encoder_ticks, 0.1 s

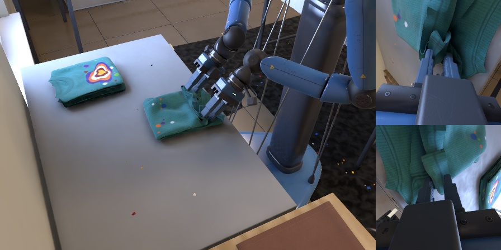R joints -54 -32 123 -38 -67 -24, 329 -89 37, 69 -1 -72, 72 -8 69, 22. L joints -56 -27 120 -38 -70 -32, 340 57 38, 69 0 -72, -72 8 -69, 20. Torso joints 654. Base. Camera 764 786 832, -31 -64 -71, -90 43 0
1437,1687,3444,1619,1287,1776,22,1407,1745,3413,1617,1253,1680,20,654,0,0,2048

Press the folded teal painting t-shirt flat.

1421,1685,3452,1627,1262,1777,22,1395,1740,3422,1626,1238,1683,20,654,0,0,2048
